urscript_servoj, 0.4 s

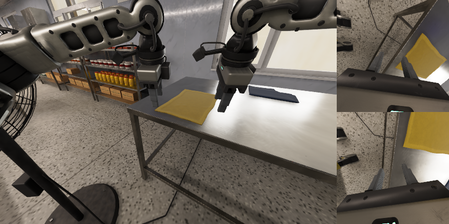R joints 133 25 -109 92 -66 82 -29, 469 -87 179, 28 0 -96, 96 2 28, 50. L joints 115 31 -85 95 -81 100 156, 466 113 180, 28 1 -96, 96 1 28, 50. Torso joints 228. Base. Head 10 30. Camera 129 16 326, 85 15 -50, 17 -98 0
servoj([2.3233, 0.4357, -1.9089, 1.6134, -1.1476, 1.4385, -0.5147]) # right
rq_move(140) # right
servoj([2.0136, 0.5431, -1.4856, 1.6582, -1.4219, 1.7390, 2.7153]) # left
rq_move(140) # left
set_torso([0.228])
set_base([0.000, 0.000, 0.0000])
set_head([0.1754, 0.5246])

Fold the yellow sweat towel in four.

servoj([2.3195, 0.4308, -1.9097, 1.6073, -1.1480, 1.4382, -0.5162]) # right
servoj([2.0106, 0.5448, -1.4869, 1.6551, -1.4240, 1.7371, 2.7102]) # left
set_base([0.007, 0.000, -0.0176])
